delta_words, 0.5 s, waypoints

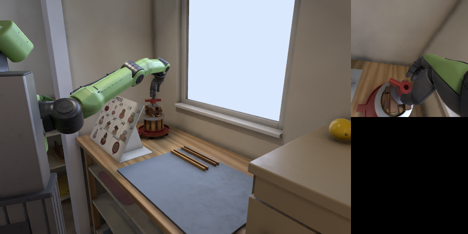R -137 278 1390, -15 99 -1, -19 -2 98, 45, tips 16 17 124, 24 77 125, 6 76 125, -10 40 66. Camera 529, 0 28 96, 100 0 0

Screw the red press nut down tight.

R left 2 away 1 tipaway 0 open 1t500500500i500501500m500500500r500499499
